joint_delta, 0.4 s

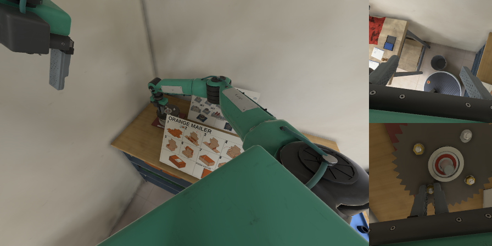R joints 79 23 -95 55 -94 76 90, 754 -213 110, 0 -1 -100, -84 -54 1, 12. L joints 151 15 -105 106 134 -115 -66, 379 100 619, 10 59 -80, 64 -66 -40, 110. Torso joints 807. Base. Head -30 49. Camera 125 -40 715, 57 -33 -75, -50 -87 0

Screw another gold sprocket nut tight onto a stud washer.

R498505505508497498663495 L501500500501501500501500 B500500500 E501500
